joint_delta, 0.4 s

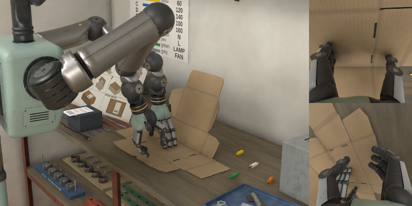R joints 121 9 -128 124 -56 -7 28, 464 -69 911, 31 -6 -95, -93 17 -32, 53, tips 0 -36 145, 23 35 147, 0 35 147, -23 28 146. L joints 102 16 -119 87 -64 10 72, 577 90 868, 5 -1 -100, -2 100 -1, 126, tips 0 75 145, 23 -75 146, 0 -74 147, -23 -74 146. Torso joints 713. Base. Camera -309 -1550 1591, 44 85 -30, 88 -47 -1

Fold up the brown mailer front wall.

R517457496576475418597499t500500500m500500500r500507501 L488491490499505489495490t500487504i500519506m500500499r500500500 B500500500
